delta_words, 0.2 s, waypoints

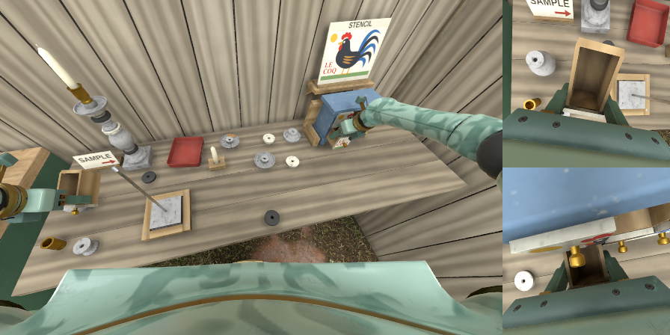R 378 514 519, -10 90 41, 97 0 23, 57. L -489 430 187, -2 91 42, 100 1 3, 57. Base. Camera 1454, 0 83 56, 100 0 0

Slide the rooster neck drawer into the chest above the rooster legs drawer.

R left 1 away 3 tipaway 0 close 8 L right 0 tipaway 0 close 8 B501500500
